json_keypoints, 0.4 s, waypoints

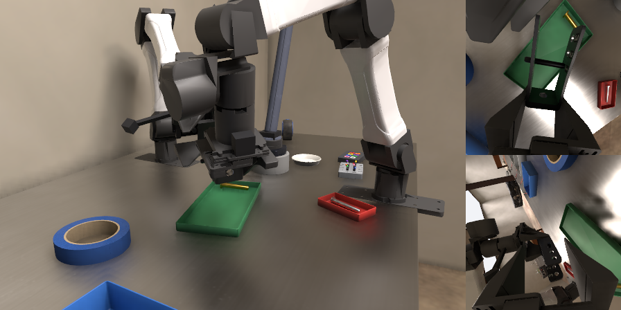R 316 -25 979, 57 72 -40, -29 -28 -91, 75. L 328 74 948, -23 -13 -96, -73 68 8, 50. Camera 820 378 1135, -83 -50 -26, -51 86 -1
{"right": {"points": [248.6, -111.6, 1027.2, 330.4, -12.0, 1022.2, 302.5, -38.2, 935.8]}, "left": {"points": [355.4, 89.7, 1063.6, 302.1, 97.2, 950.8, 353.0, 49.9, 945.2]}}

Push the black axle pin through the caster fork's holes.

{"right": {"points": [254.6, -183.1, 1029.7, 356.4, -104.0, 1025.2, 323.6, -123.2, 938.6]}, "left": {"points": [327.7, 62.5, 1066.2, 295.1, 88.6, 949.8, 330.2, 40.7, 944.5]}}
